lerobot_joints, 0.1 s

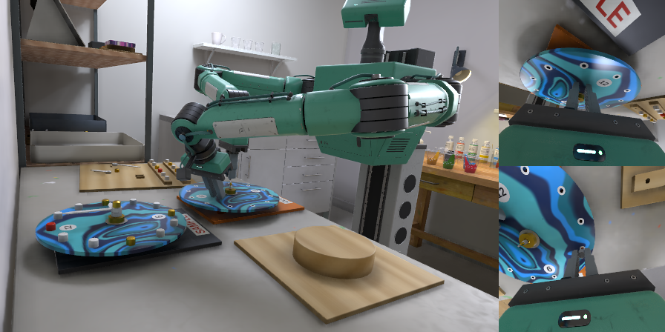R joints 95 31 -103 114 -90 79 -93, 491 -82 67, 0 0 -100, -8 -100 0, 12. L joints 86 21 -98 73 121 -86 78, 594 46 52, -47 -26 -84, 50 -87 0, 13. Torso joints 558. Base. Camera 962 800 292, -51 -84 -19, -86 50 8
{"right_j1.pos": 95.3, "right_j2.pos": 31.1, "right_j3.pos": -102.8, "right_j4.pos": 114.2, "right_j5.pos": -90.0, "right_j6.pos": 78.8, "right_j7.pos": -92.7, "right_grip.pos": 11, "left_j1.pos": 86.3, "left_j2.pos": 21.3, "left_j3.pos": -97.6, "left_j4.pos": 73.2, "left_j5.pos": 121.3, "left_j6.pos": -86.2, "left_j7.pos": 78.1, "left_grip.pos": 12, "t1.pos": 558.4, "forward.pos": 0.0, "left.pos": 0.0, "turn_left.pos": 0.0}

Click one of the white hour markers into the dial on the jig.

{"right_j1.pos": 95.2, "right_j2.pos": 31.2, "right_j3.pos": -102.8, "right_j4.pos": 114.1, "right_j5.pos": -90.0, "right_j6.pos": 78.7, "right_j7.pos": -92.9, "right_grip.pos": 0, "left_j1.pos": 86.0, "left_j2.pos": 21.2, "left_j3.pos": -97.9, "left_j4.pos": 73.2, "left_j5.pos": 120.8, "left_j6.pos": -85.7, "left_j7.pos": 78.0, "left_grip.pos": 12, "t1.pos": 557.8, "forward.pos": 0.2, "left.pos": -0.1, "turn_left.pos": 0.0}
